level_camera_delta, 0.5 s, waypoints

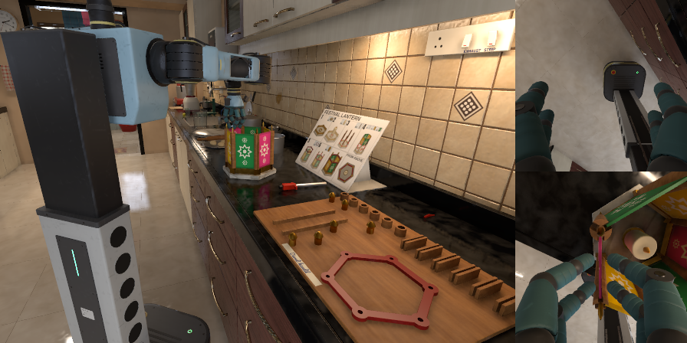R -103 212 1266, 0 100 0, 78 -1 -63, 13, tips 19 -15 131, 19 14 131, -19 15 131, -19 -15 131. L -547 56 1222, 0 100 0, 95 0 -32, 112, tips 19 66 131, 19 -66 131, -19 -66 131, -19 66 131. Base. Camera 415, 0 32 95, 100 -1 0

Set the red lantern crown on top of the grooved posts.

R624438371499526500510t500495500i500505500m500505500r500495500 L501500499500500500500
